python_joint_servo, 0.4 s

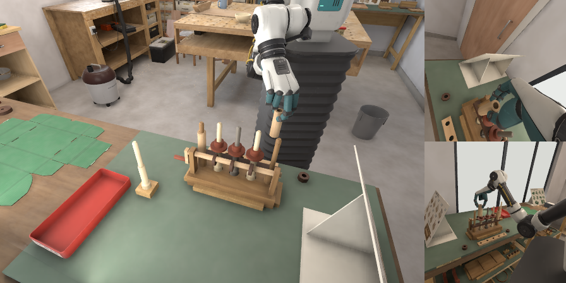R joints 30 12 109 22 -101 -7, 532 -256 282, 1 0 -100, 96 28 1, 19, tips 15 29 124, 24 63 125, 6 64 126, -10 43 56, -22 42 51. Torso joints 447. Base. Camera 1037 -431 607, -76 0 -65, -1 100 1
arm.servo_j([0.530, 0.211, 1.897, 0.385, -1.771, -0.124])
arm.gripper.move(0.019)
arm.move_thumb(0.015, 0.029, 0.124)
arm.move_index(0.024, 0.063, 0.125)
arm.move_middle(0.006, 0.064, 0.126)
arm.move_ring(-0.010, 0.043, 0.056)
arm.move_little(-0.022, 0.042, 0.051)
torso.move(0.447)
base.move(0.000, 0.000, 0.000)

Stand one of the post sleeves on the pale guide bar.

arm.servo_j([0.229, 0.236, 1.994, 0.385, -1.565, -0.131])
arm.gripper.move(0.004)
arm.move_thumb(0.015, 0.036, 0.123)
arm.move_index(0.023, 0.062, 0.125)
arm.move_middle(0.006, 0.060, 0.124)
arm.move_ring(-0.010, 0.042, 0.059)
arm.move_little(-0.021, 0.041, 0.053)
